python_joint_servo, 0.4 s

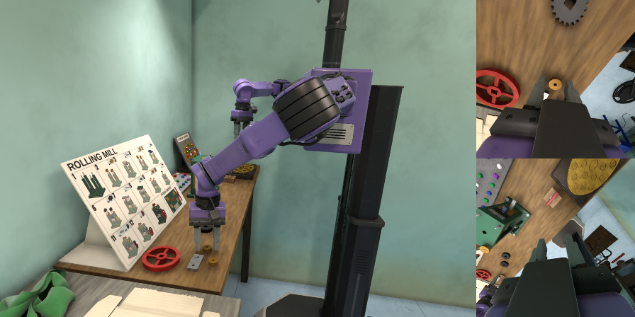R joints 98 68 82 134 58 106 -109, 370 -210 232, 0 0 -100, -63 -78 0, 40. L joints 90 75 53 115 -89 -67 -12, 381 341 22, -1 -1 -100, -97 -26 1, 39. Torso joints 822. Base. Camera 214 1000 452, 13 -96 -25, -99 -15 4
right.servo_j([1.710, 1.186, 1.438, 2.337, 1.020, 1.850, -1.898])
right.gripper.move(0.040)
left.servo_j([1.566, 1.307, 0.931, 2.009, -1.550, -1.167, -0.202])
left.gripper.move(0.039)
torso.move(0.822)
base.move(0.000, 0.000, 0.000)

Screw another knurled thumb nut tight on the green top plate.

left.servo_j([1.552, 1.291, 0.923, 1.992, -1.568, -1.141, -0.208])
